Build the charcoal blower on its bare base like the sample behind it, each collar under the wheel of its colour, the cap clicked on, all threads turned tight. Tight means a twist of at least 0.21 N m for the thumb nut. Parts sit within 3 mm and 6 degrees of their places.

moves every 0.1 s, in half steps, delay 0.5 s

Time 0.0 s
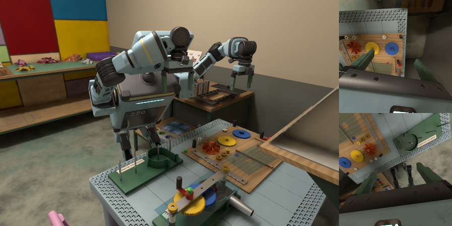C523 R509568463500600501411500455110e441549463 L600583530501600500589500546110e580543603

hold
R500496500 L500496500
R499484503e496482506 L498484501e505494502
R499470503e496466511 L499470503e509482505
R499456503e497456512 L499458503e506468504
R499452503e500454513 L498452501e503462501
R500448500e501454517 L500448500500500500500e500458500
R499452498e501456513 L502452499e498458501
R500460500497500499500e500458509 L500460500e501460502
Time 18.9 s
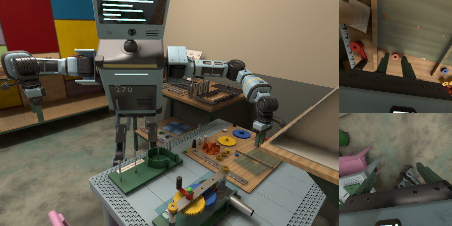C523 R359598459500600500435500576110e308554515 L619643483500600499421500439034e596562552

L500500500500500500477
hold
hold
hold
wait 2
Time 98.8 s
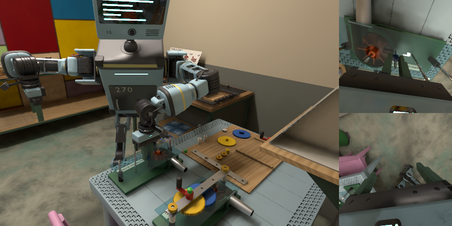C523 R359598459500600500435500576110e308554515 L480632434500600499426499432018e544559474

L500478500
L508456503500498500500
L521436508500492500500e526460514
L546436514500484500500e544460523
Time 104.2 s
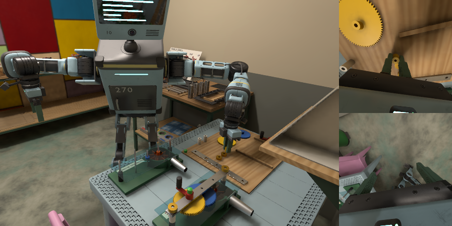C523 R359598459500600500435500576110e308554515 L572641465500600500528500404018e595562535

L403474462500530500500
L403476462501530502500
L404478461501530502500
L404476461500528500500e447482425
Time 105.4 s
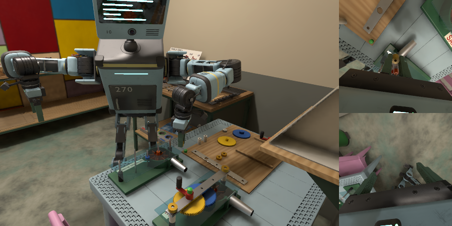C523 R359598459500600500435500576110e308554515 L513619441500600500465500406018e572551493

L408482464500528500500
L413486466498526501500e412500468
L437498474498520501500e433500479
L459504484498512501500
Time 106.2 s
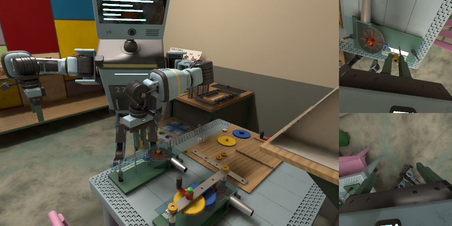C523 R359598459500600500435500576110e308554515 L472611426500600501429500430018e535550472

L500500500
hold
hold
L501506502
L501510502498500501500
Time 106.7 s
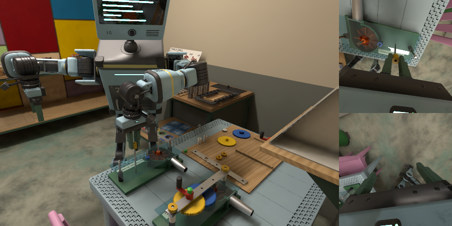C523 R359598459500600500435500576110e308555515 L469611424500600501426500433018e529550470

L501510502
L501508502
L500508500
L500510500
L500510500
L500508500
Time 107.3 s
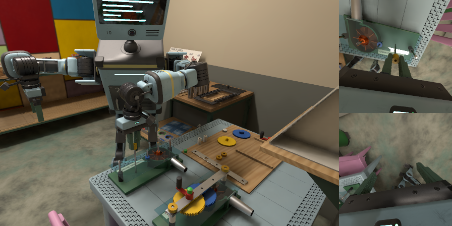C523 R359598459500600500435500576110e308555515 L469613424500600500426500432018e530551470

hold
hold
hold
L500510500
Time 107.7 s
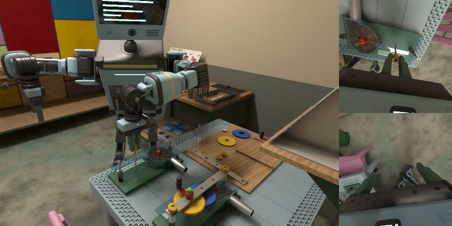C523 R359598459500600500435500576110e308555515 L469615424500600500426500432018e530552470

L500522500
L500536500
L500544500
L498548501e495520498
L500546500
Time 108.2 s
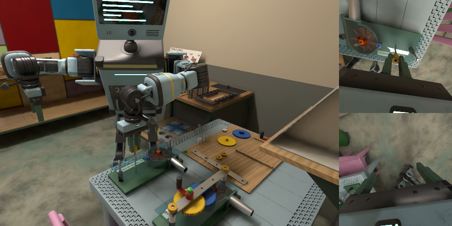C523 R359598459500600500435500576110e308555515 L469616424500600500426500432018e530552470

L500534500
L500524500
L500512500
L500508500
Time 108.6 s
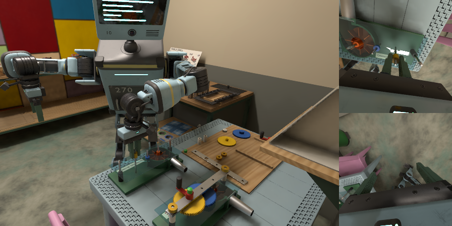C523 R359598459500600500435500576110e308555515 L469624424500600500426500432018e530556470

hold
hold
L500500500500500500515
hold
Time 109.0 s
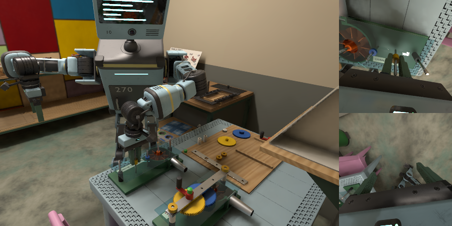C523 R359598459500600500435500576110e308554515 L469631424500600500426500432018e529560469

hold
hold
L500498500
L500486500
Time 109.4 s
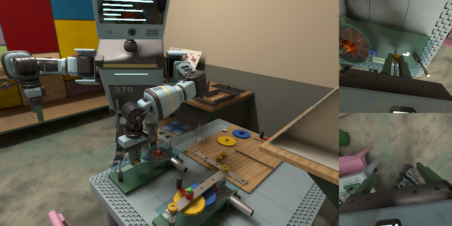C523 R359598459500600500435500576110e308554515 L469631424500600500426500432018e529560469

L500468500
L500440500
L504418503e509450505
L521418517500498500500
L543430535
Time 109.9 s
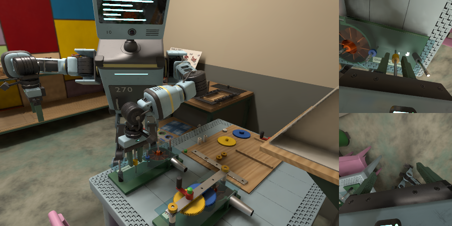C523 R359598459500600500435500576110e308554515 L469631424500600500426500432033e529560469

L564458552500498500500
L576482564
L581500568502496499500e595490546
L581508568e587492550
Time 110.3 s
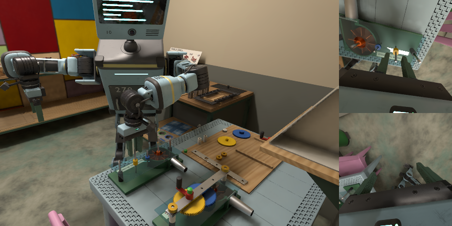C523 R359598459500600500435500576110e308554515 L469617425500600499426499432033e530554470

L581514568502498499500
L581516570500498500500
L581516570
L581516568502496499500
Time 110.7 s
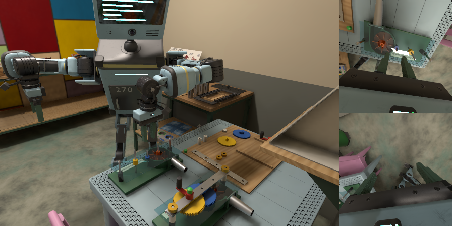C523 R359598459500600500435500576110e308554515 L484609437500600499427499431033e547548476

L581516568e570512578
L580516566502498499500e567508586
L580518566500498500500
L581520568500496500500
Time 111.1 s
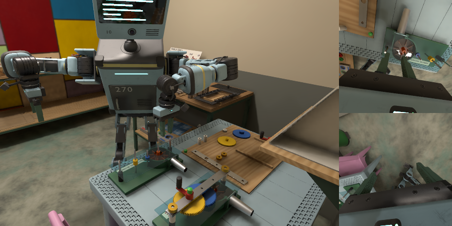C523 R359598459500600500435500576110e308554515 L501612452500600498429499430033e566548488

L578526567
L576534564502498499500
L568544554
L554552545500498500500
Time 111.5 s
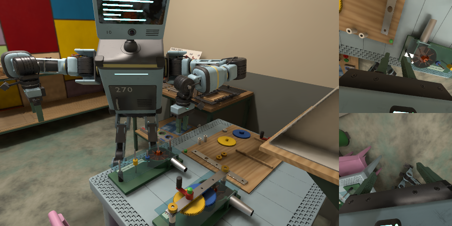C523 R359598459500600500435500576110e308554515 L519616466500600499430499428033e582550505

L533546529
L514534511
L504520503
hold
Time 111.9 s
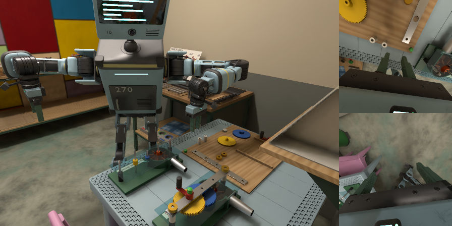C523 R359598459500600500435500576110e308554515 L536622480500600499432499427033e593557528

hold
hold
hold
L501512497
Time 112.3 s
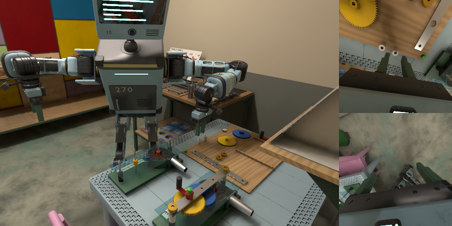C523 R359598459500600500435500576110e308554515 L542631486500600499432499426033e595561540

L501524497502500499500
L502532499
L500536500
L498532501
L500528500
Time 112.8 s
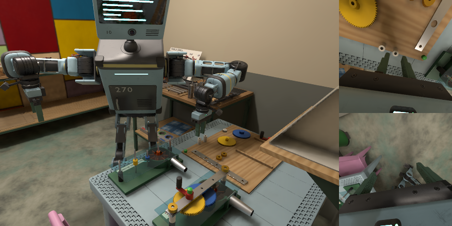C523 R359598459500600500435500576110e308554515 L542632486500600499432499426033e595561540

L500520500
L500512500
hold
hold
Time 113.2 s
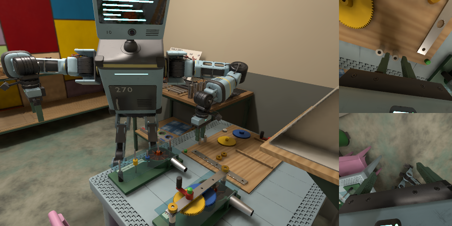C523 R359598459500600500435500576110e308554515 L542639485500600500432500426033e595562538

hold
L500500500500500500477
hold
hold
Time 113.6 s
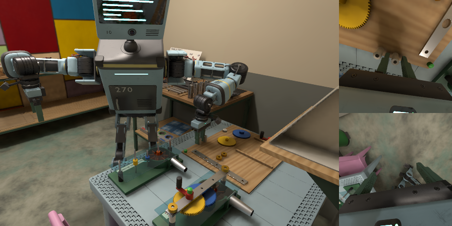C523 R359598459500600500435500576110e308554515 L542643485500600500432500426033e595563536

hold
hold
hold
L500486500
L500468500
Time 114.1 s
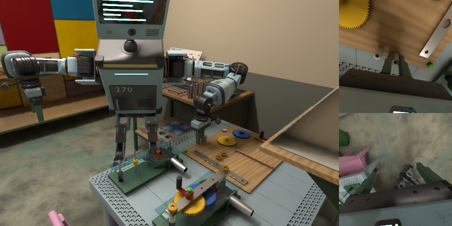C523 R359598459500600500435500576110e308554515 L542643485500600500432500426018e595563536

L497440499
L492418493e502478504
L470418474e494470463
L446432455500502500500e483466422
L432450439
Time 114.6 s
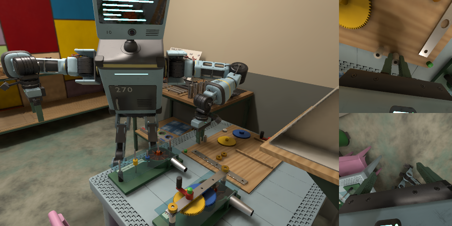C523 R359598459500600500435500576110e308554515 L542640485500600500432500426018e595563537

L425462434500502500500
L419472432500502500500
L419478432
L419480430500502500500e435474404
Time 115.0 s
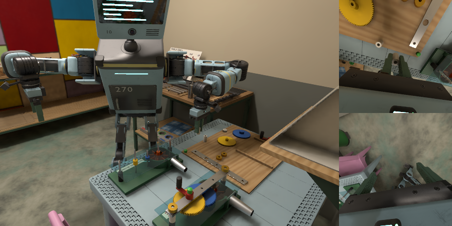C523 R359598459500600500435500576110e308554515 L538624482500600499432500426018e595559535

L419482430e430474411
L419482430498504501500
L419482430
L419484432
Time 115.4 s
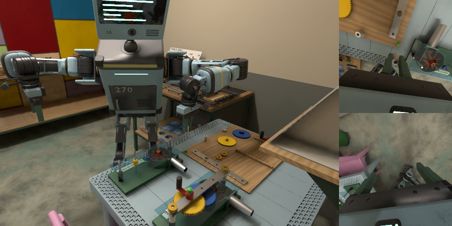C523 R359598459500600500435500576110e308554515 L521616468501600500431500427018e586552512

L419482430501502502500
L419482432e413490446
L421484431498502501500e409488452
L420484429497504499500
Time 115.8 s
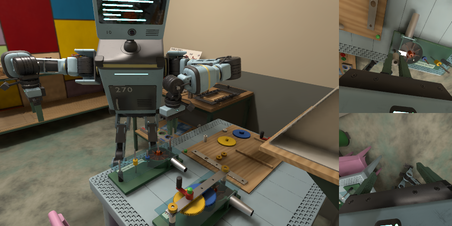C523 R359598459500600500435500576110e308554515 L503612452501600500430500429018e571548493

L419486432
L419492430498502501500
L420500429498502501500
L427518435
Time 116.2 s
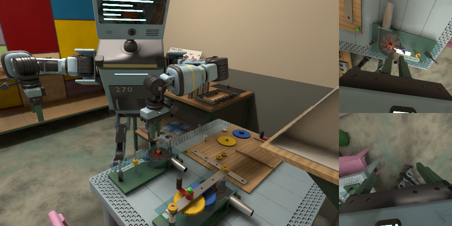C523 R359598459500600500435500576110e308554515 L485608437500600501429501430018e553547479

L436532444498502501500e395526488
L461540463
L483534483
L499522494
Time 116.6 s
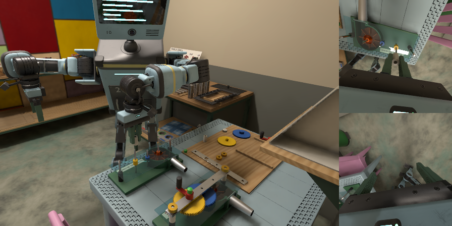C523 R359598459500600500435500576110e308554515 L468606422500600501427500431018e531547471

hold
hold
hold
hold
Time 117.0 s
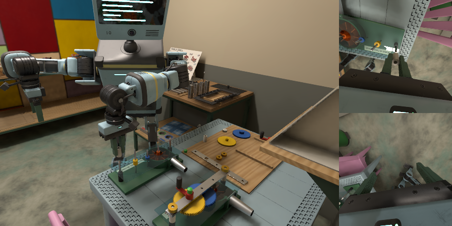C523 R359598459500600500435500576110e308555515 L456612412500600501427500432018e509553468

L501504502
L502510504
L501510502
L500508500
L500508500
L500510500
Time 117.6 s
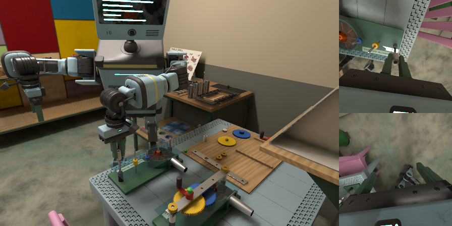C523 R359598459500600500435500576110e308555515 L456614412500600500427500432018e509555468

L500510500
L500508500
L500504500
L500502500
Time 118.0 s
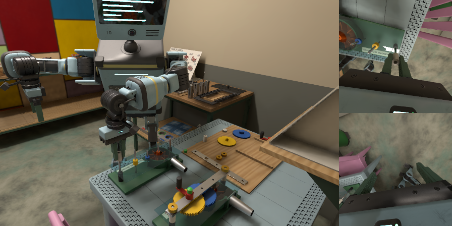C523 R359598459500600500435500576110e308555515 L456616412500600500427500432018e509555468

hold
hold
L500510500
L500524500
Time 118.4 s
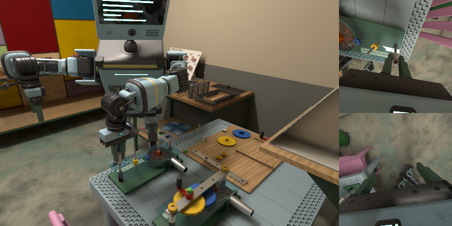C523 R359598459500600500435500576110e308555515 L456618412500600500427500432018e509557468

L501536502
L500554500
L501562502
L502534499
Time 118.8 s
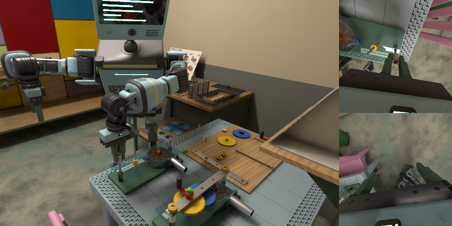C523 R359598459500600500435500576110e308555515 L456618412500600500427500432018e509557468

L501512502499500498500
L500508500
hold
hold
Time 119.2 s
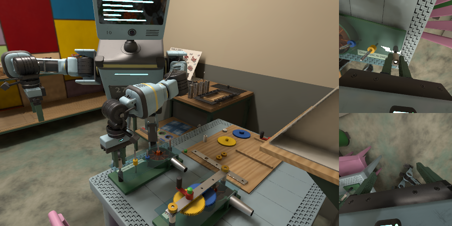C523 R359598459500600500435500576110e308555515 L456626413500600500427500432018e509560468

hold
L500498500500500500516
hold
L500500500
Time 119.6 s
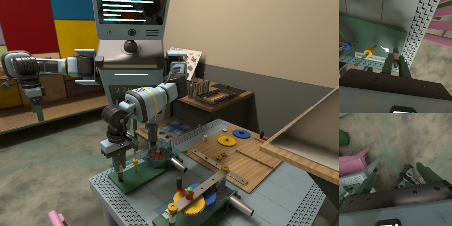C523 R359598459500600500435500576110e308555515 L456629413500600500427500432018e508563468

hold
L500498500
L500486500e500488500
L500468500e505476502
L503442501e506462499
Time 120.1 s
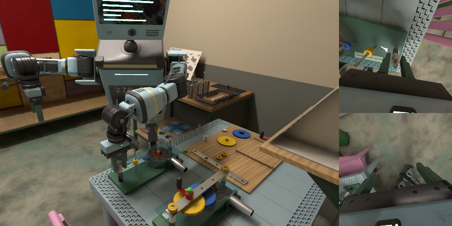C523 R359598459500600500435500576110e308555515 L456629412500600500427500432034e508563468

L511424508
L533428529
L559450550
L578474563500498500500
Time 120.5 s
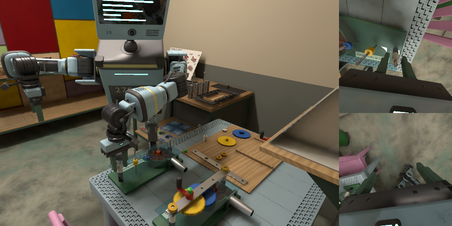C523 R359598459500600500435500576110e308554515 L456627412500600500426500432034e508562468

L582490567e613476524
L581502570503498501500e607482531
L582508572503498501500e599490537
L582512572502498499500
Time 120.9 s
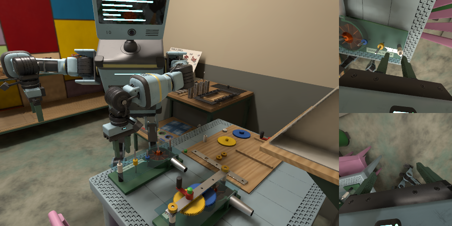C523 R359598459500600500435500576110e308554515 L461613417501600500426500432034e515553468

L581512570502498499500
L581512568502498499500
L583512569500498500500
L582512572500496500500e582502567
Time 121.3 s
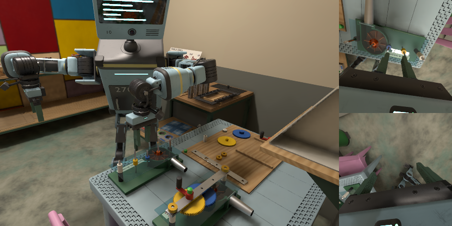C523 R359598459500600500435500576110e308554515 L478611431500600500428500431034e539548473

L581512568e575500571
L581512568
L581512568502498499500
L579512569
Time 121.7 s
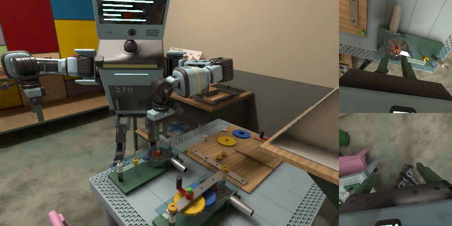C523 R359598459500600500435500576110e308554515 L496613446500600499428500430034e559548483

L581510568
L581512568500498500500
L581516568
L579520569502498499500
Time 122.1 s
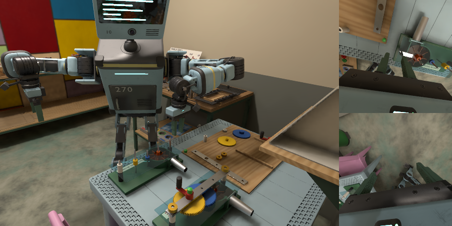C523 R359598459500600500435500576110e308554515 L514616461500600499430499429034e577549499

L575526566502498499500
L569538558
L558546548500498500500
L537544531
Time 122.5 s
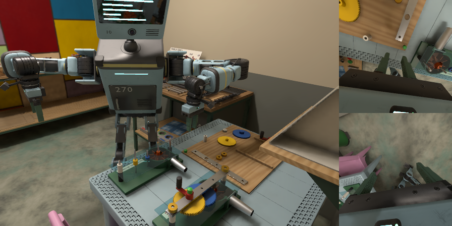C523 R359598459500600500435500576110e308554515 L531618476500600499431499428034e590554521

L516532515
L505518502
L502506499
L500500500
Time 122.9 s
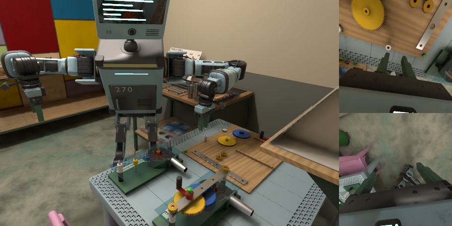C523 R359598459500600500435500576110e308554515 L547625489500600499432500427034e596560546

hold
hold
hold
L499512498
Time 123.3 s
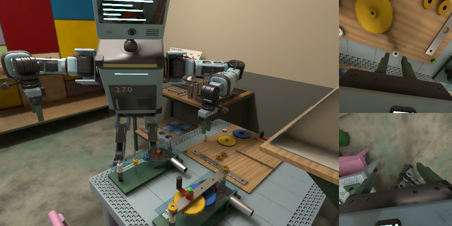C523 R359598459500600500435500576110e308554515 L551631492500600499432500427034e596562554

L499526498
L499534498
L500534500
L500532500
L500528500
L498520501
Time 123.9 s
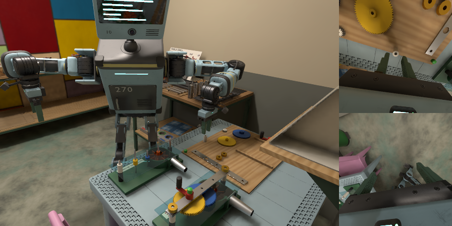C523 R359598459500600500435500576110e308554515 L551632492500600499432500426034e596562553

L500512500
hold
hold
hold
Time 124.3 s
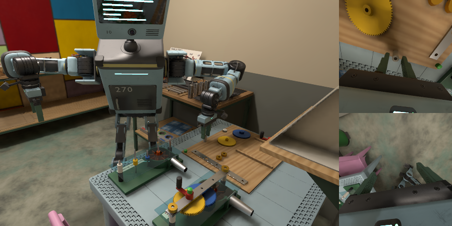C523 R359598459500600500435500576110e308554515 L551639492500600500432500426034e596563551

L500500500500498500477
hold
hold
hold
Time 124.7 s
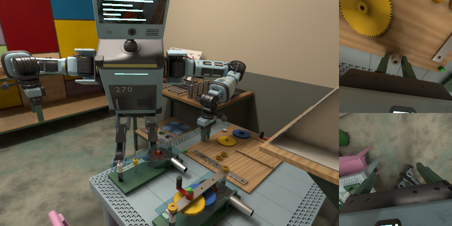C523 R359598459500600500435500576110e308554515 L551643492500600499432500427034e596563550

hold
hold
hold
hold
L497488499
